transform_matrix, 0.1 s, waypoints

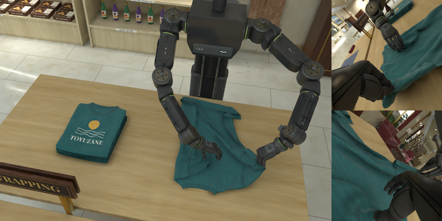R 531 72 862, 9 17 -98, -31 94 14, 44, tips 13 11 105, 17 68 105, 3 67 105, -11 67 102, -23 69 92. L 559 288 933, 0 0 -100, -36 93 0, 0, tips 11 -38 104, 18 -40 105, 3 -41 107, -11 -38 102, -24 -40 92. Base. Camera 1432 15 2055, -69 -13 -71, -20 98 1
right matrix: -0.946 -0.312 0.093 0.531 -0.293 0.940 0.173 0.072 -0.141 0.137 -0.981 0.862; gripper: 0.044; thumb: 0.013 0.011 0.105; index: 0.017 0.068 0.105; middle: 0.003 0.067 0.105; ring: -0.011 0.067 0.102; little: -0.023 0.069 0.092
left matrix: -0.932 -0.363 -0.001 0.559 -0.363 0.932 -0.002 0.288 0.002 -0.002 -1.000 0.933; gripper: 0.000; thumb: 0.011 -0.038 0.104; index: 0.018 -0.040 0.105; middle: 0.003 -0.041 0.107; ring: -0.011 -0.038 0.102; little: -0.024 -0.040 0.092
base: 0.000 0.000 0.000

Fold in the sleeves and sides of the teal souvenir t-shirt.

right matrix: -0.948 -0.304 0.094 0.529 -0.285 0.942 0.175 0.071 -0.142 0.139 -0.980 0.885; index: 0.018 0.068 0.106; middle: 0.003 0.068 0.105; little: -0.023 0.070 0.092
left matrix: -0.937 -0.349 0.000 0.559 -0.349 0.937 0.000 0.285 0.000 0.000 -1.000 0.935; thumb: 0.017 -0.070 0.084; index: 0.014 -0.020 0.093; middle: 0.005 -0.029 0.099; little: -0.023 -0.040 0.092
base: 0.001 0.000 0.000
